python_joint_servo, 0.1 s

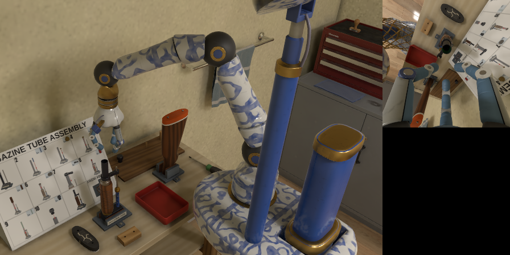R joints -23 23 18 93 -7 65 42, 435 285 295, 0 1 -100, 100 1 0, 37, tips 0 -26 146, 23 13 146, -23 13 147. Torso joints 569. Base. Camera -488 926 1095, 56 -62 -54, -71 -70 7
arm.servo_j([-0.404, 0.399, 0.318, 1.616, -0.130, 1.141, 0.741])
arm.gripper.move(0.037)
arm.move_thumb(0.000, -0.026, 0.146)
arm.move_index(0.023, 0.013, 0.146)
arm.move_middle(-0.023, 0.013, 0.147)
torso.move(0.569)
base.move(0.000, 0.000, 0.000)

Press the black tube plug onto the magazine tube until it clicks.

arm.servo_j([-0.310, 0.409, 0.301, 1.616, -0.126, 1.131, 0.586])
arm.move_thumb(0.000, -0.026, 0.147)
arm.move_middle(-0.024, 0.014, 0.146)
